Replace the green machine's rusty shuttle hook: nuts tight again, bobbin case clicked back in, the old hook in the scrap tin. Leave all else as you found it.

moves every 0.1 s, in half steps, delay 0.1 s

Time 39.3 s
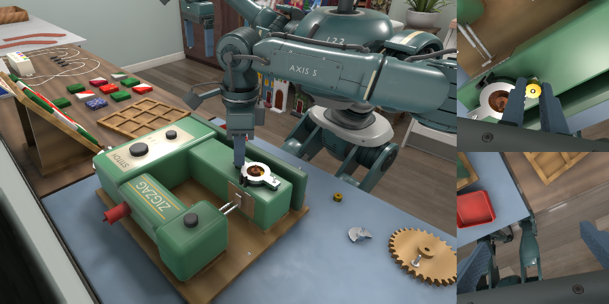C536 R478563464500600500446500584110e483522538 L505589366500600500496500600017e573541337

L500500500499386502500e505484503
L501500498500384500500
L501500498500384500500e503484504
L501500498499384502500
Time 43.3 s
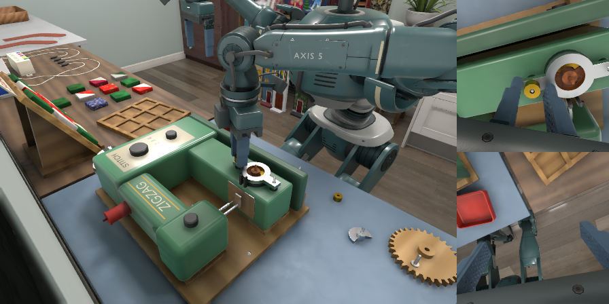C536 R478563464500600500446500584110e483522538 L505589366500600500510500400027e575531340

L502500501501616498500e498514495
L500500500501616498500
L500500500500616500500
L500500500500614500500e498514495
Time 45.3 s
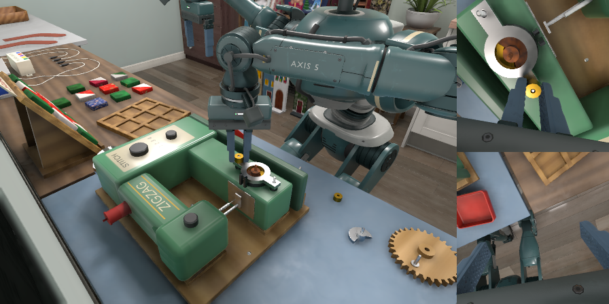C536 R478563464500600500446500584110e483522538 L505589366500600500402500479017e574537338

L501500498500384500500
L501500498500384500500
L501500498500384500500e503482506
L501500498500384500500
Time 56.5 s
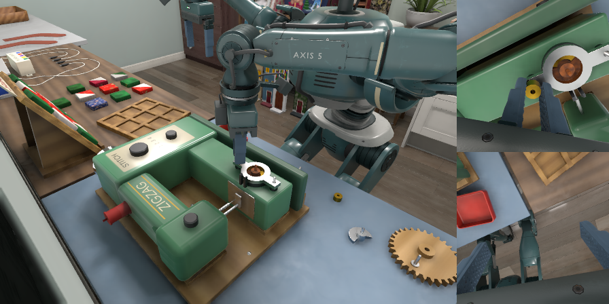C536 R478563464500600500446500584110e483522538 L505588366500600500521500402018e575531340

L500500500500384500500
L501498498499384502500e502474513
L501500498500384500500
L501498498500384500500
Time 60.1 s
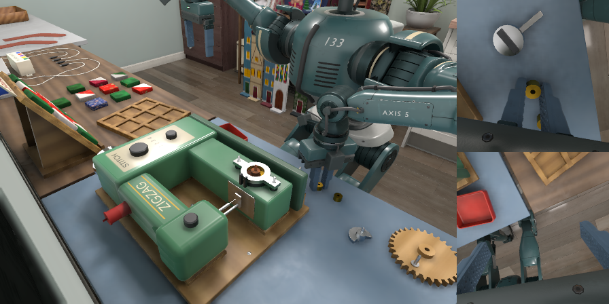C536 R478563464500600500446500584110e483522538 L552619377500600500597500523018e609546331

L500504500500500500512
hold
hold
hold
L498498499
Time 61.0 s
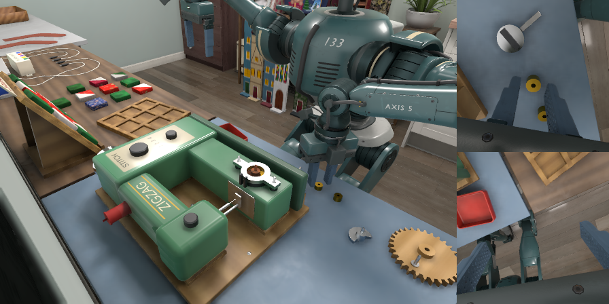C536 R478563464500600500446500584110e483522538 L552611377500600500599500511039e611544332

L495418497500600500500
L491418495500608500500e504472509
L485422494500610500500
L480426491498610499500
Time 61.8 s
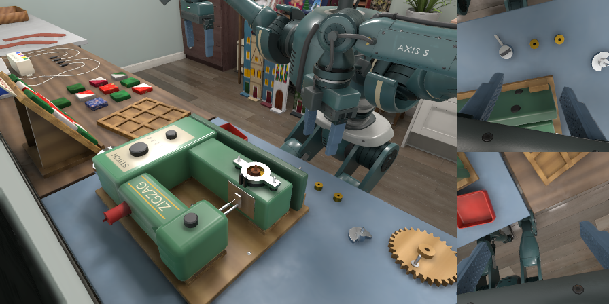C536 R478563464500600500446500584110e483522538 L544582372500600500514500401070e607536334

L436480471500610500500e450498500
L424492464499610502500e442500502
L418500462499610502500e439504503
L416502462499610502500e435506505
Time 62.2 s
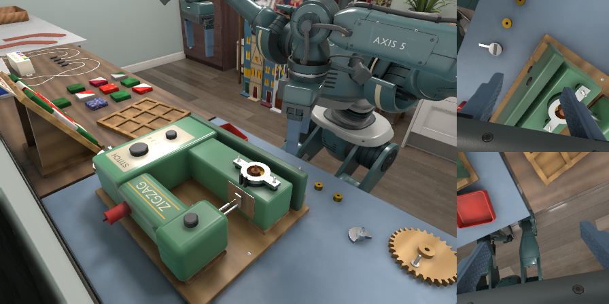C536 R478563464500600500446500584110e483522538 L529579365500600501439501421070e596535334

L419506464500610500500e437510506
L427512466499608502500e444514506
L447522475499592502500e461514504
L469526485499570502500
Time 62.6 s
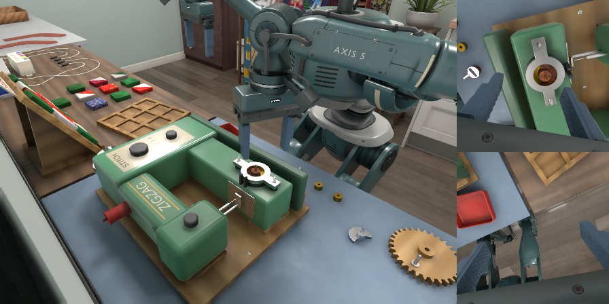C536 R478563464500600500446500584110e483522538 L515581359500600501402501482070e584538335

L488520493497540501500
L497508498
L500500500499502502500
hold
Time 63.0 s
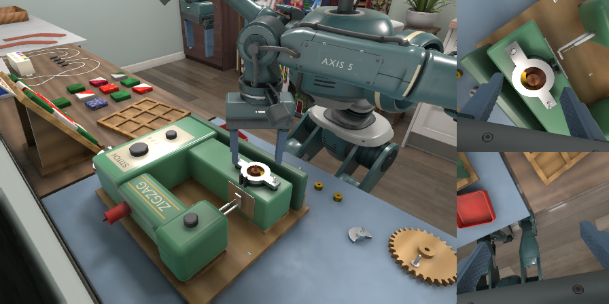C536 R478563464500600500446500584110e483522538 L513584358500600500400500500070e583539334

L500502500
L500512500
L500524500
L500530500
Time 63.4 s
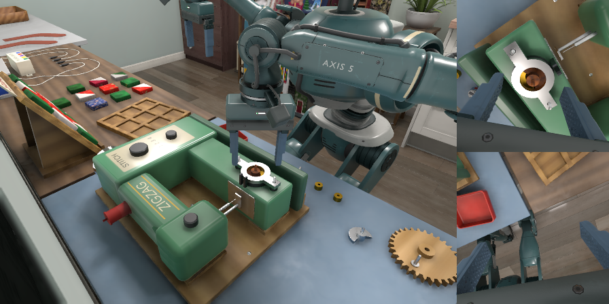C536 R478563464500600500446500584110e483522538 L513586358500600500400500500070e583540334

L499526502
L500520500
L500514500
L500508500
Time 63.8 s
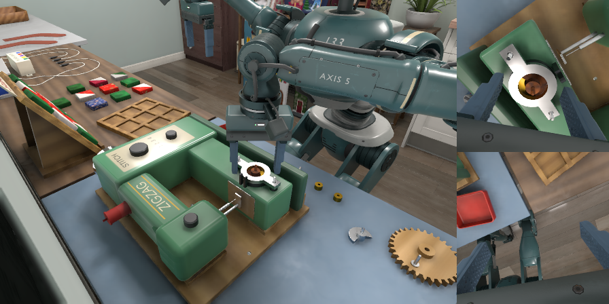C536 R478563464500600500446500584110e483522538 L513590358500600500400500500070e583542334

L500504500
hold
L500500500500500500460
L500500500500500500460
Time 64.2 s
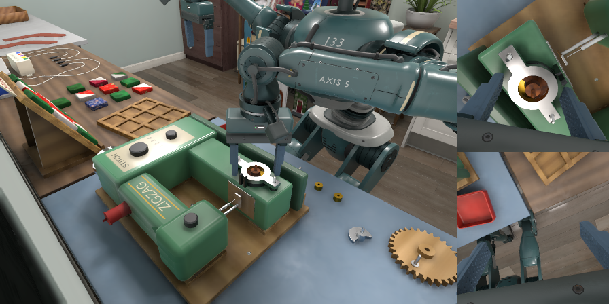C536 R478563464500600500446500584110e483522538 L513591358500600500400500500067e583543334

L500500500500500500460
L500500500500500500460
L500500500500500500490
L500500500500500500490
L500500500500500500490
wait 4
L500488500
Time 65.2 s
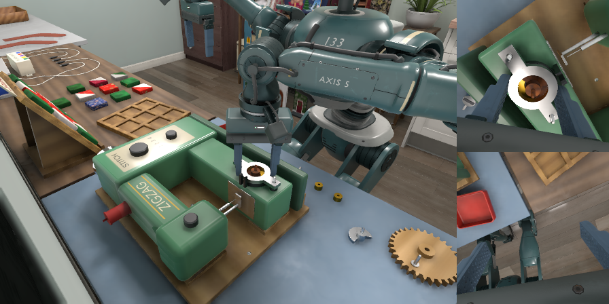C536 R478563464500600500446500584110e483522538 L513591358500600500400500500055e583543334

L500474500
L500464500
L502460505
L507458524
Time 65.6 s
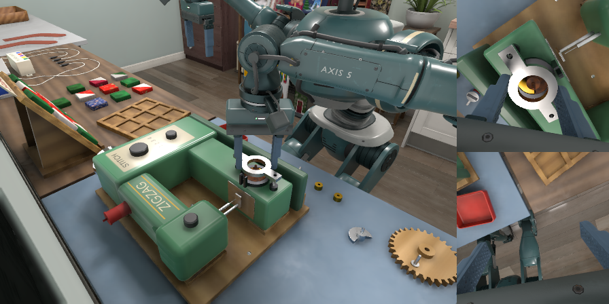C536 R478563464500600500446500584110e483522538 L513585358500600500400500500055e583540334

L514460549
L522474576e491474511
L528488593e489474512
L531498602e481476514
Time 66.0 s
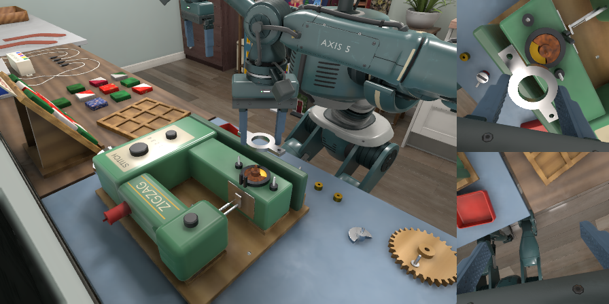C536 R478563464500600500446500584110e483522538 L517579372500600499400500500055e581535336

L531502602e475480516
L531518597e470486517
L527538591e466494516
L522564572e464508512
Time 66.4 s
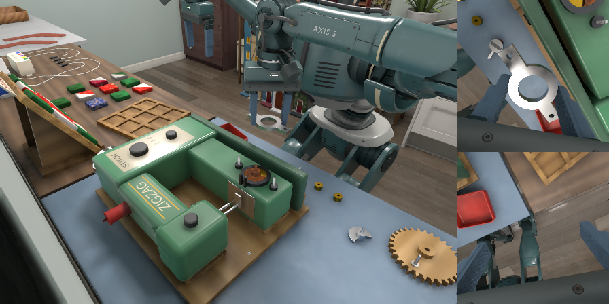C536 R478563464500600500446500584110e483522538 L523583393500600499400500500055e575532340

L517584553e465522506
L510600535e469534499
L506602522
L505594512
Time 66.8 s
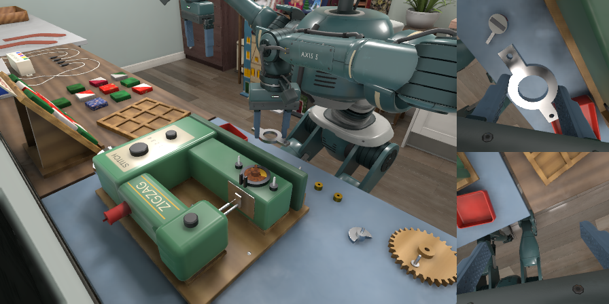C536 R478563464500600500446500584110e483522538 L525602401500600499400500500055e568539341

L502582508
L500562504
L500540500
L501526498
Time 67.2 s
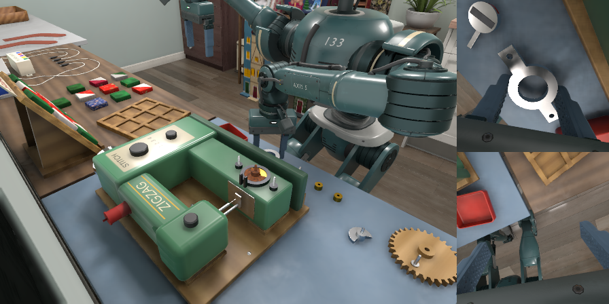C536 R478563464500600500446500584110e483522538 L525616402500600500400500500055e564545340

L500518500
L500510500
L500506500
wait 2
L500506500500500500515
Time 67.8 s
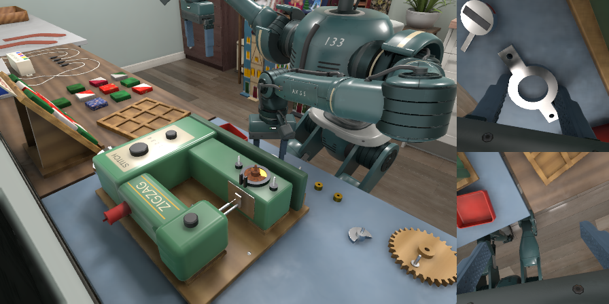C536 R478563464500600500446500584110e483522538 L525618402500600500400500500055e564547340

hold
hold
hold
L503490499
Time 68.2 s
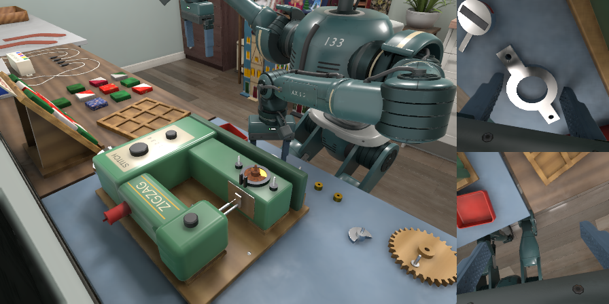C536 R478563464500600500446500584110e483522538 L525619402500600500400500500070e564547340

L503472499e507480499
L498444499502500501460e512468502
L497420498e520458502
L498404492500500500500e524454502
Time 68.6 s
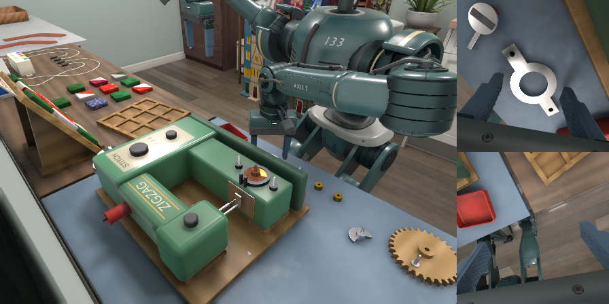C536 R478563464500600500446500584110e483522538 L525611402500600500400500500065e566542340

L494394485e529450502
L492394473
L488400456
L480420436
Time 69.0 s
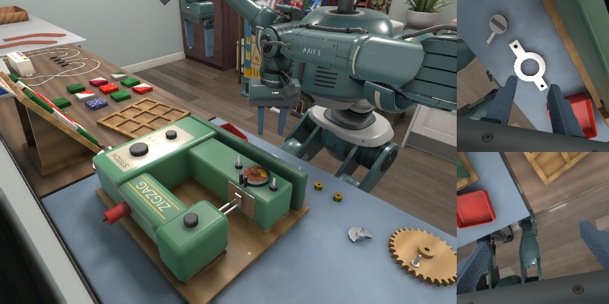C536 R478563464500600500446500584110e483522538 L524589398500600500400500500030e573533340

L474446415
L469472398498498499500
L468492393e529514484
L467502395e523514488
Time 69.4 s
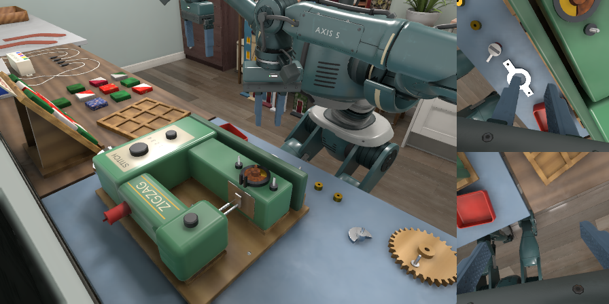C536 R478563464500600500446500584110e483522538 L519579379500600500400500500030e580535337

L468506397e517516489
L474514415
L484522443
L491522470
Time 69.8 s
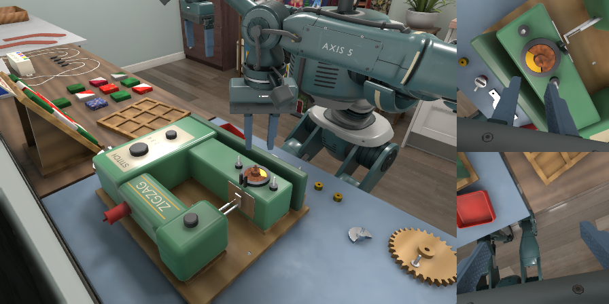C536 R478563464500600500446500584110e483522538 L514581360500600500400500499030e583538335

hold
hold
hold
hold
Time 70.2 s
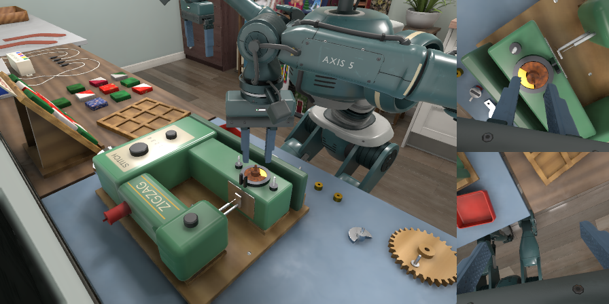C536 R478563464500600500446500584110e483522538 L513583358500600500400500499030e583539335

hold
L499514502
L499526502
L500534500
L500530500
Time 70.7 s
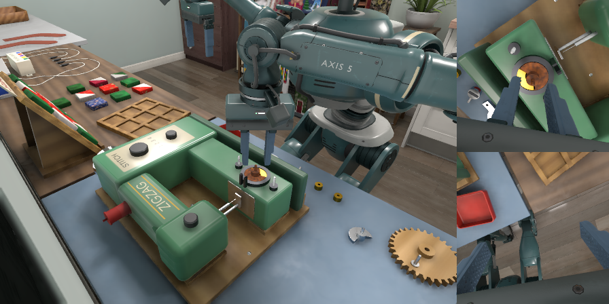C536 R478563464500600500446500584110e483522538 L513585358500600500400500499030e583540334

L500524500
L500516500
L500510500
hold
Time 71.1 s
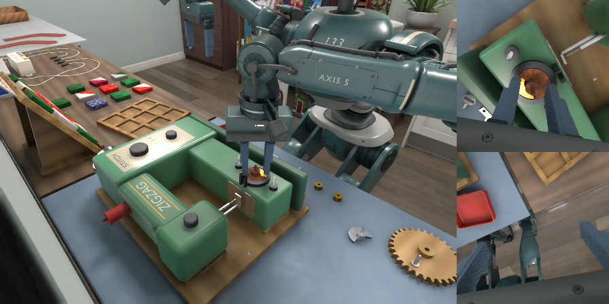C536 R478563464500600500446500584110e483522538 L513591358500600500400500499030e583543334

L500502500
L500500500500500500470
hold
hold
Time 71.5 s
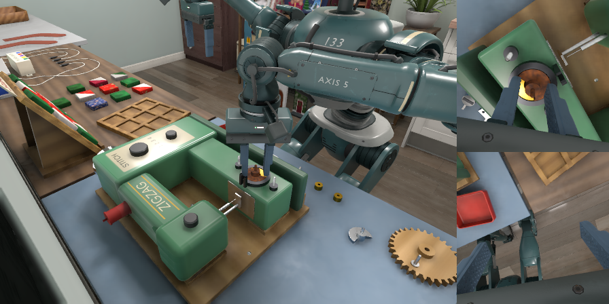C536 R478563464500600500446500584110e483522538 L513591358500600500400500499023e583543334

hold
hold
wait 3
L500486500
L500472500
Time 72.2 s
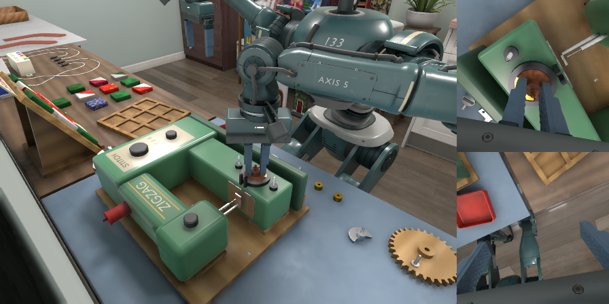C536 R478563464500600500446500584110e483522538 L513591358500600500400500499016e583543334

L500458504
L497454514500502500500e492474510
L490458543e478470515
L484466574500502500500e460470523
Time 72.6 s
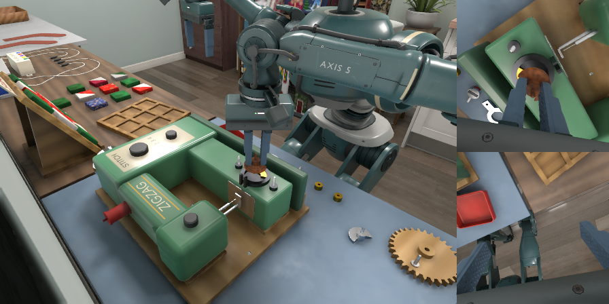C536 R478563464500600500446500584110e483522538 L512583360500600500400500500016e581538336

L480480598500504500500e448476528
L477492608e440478533
L476498610502502501500e435480539
L475500612502502501500e434480545
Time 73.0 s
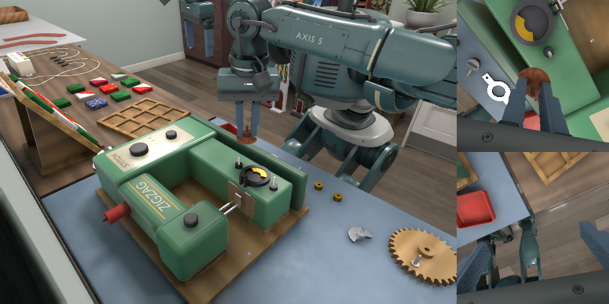C536 R478563464500600500446500584110e483522538 L507579380500600499400500502016e569533342

L475502612502504501500e432482552
L476500610e432484556
L477504611500502500500e434488562
L477514608500504500500e436492565
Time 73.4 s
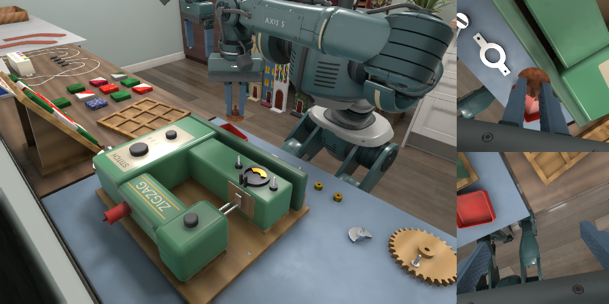C536 R478563464500600500446500584110e483522538 L502579403500600500400500504016e554529354

L479540596e443506558
L484566578502504501500e450522545
L489586553e459536528
L492592530502504501500e471538516
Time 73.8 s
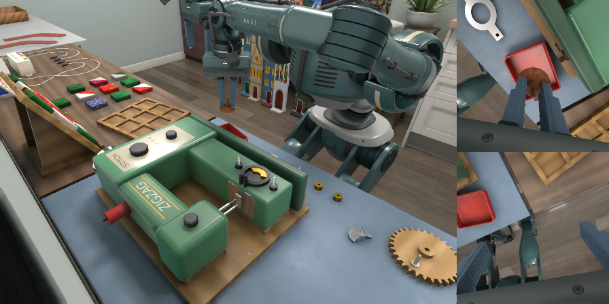C536 R478563464500600500446500584110e483522538 L498589422500600500400500507016e543533364

L498578512e481536505
L500556504e488528500
L500526500
L500508500
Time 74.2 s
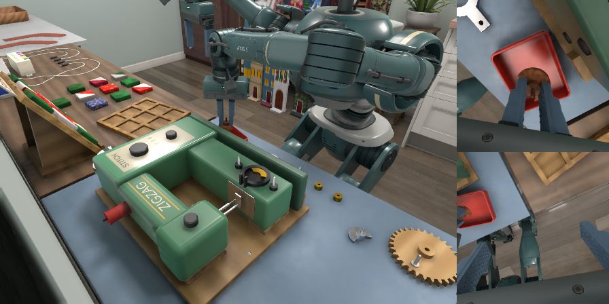C536 R478563464500600500446500584110e483522538 L497604425500600500400500508016e540539365

hold
hold
L498512503
L498528508
L497540510
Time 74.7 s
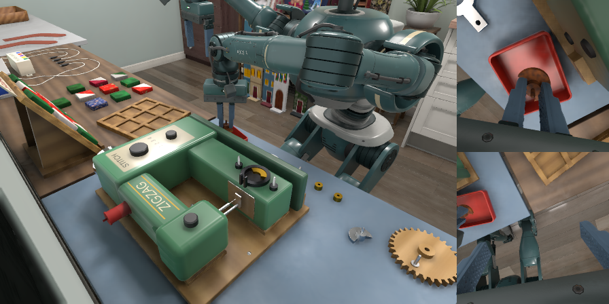C536 R478563464500600500446500584110e483522538 L497606425500600500400500508016e539540365

L497542510
L498534508
L500524504
L499516502
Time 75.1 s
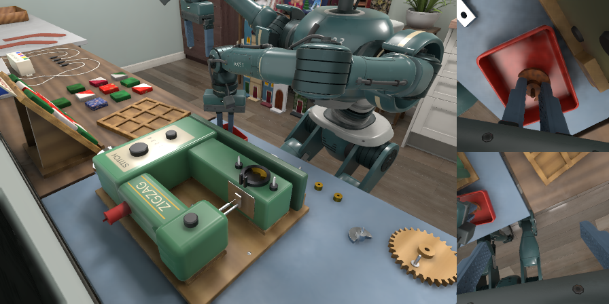C536 R478563464500600500446500584110e483522538 L496613427500600500400500508016e537544366

L500514500
L500510500
hold
hold
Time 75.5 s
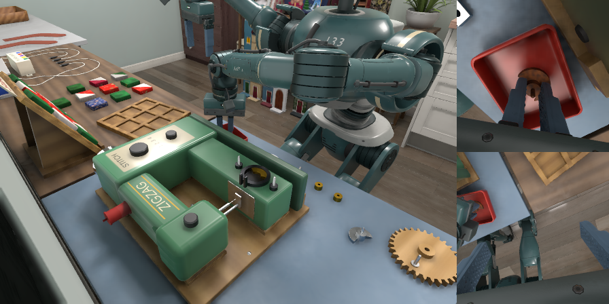C536 R478563464500600500446500584110e483522538 L496615427500600500400500508016e537545367

L500506500500500500514
hold
hold
hold
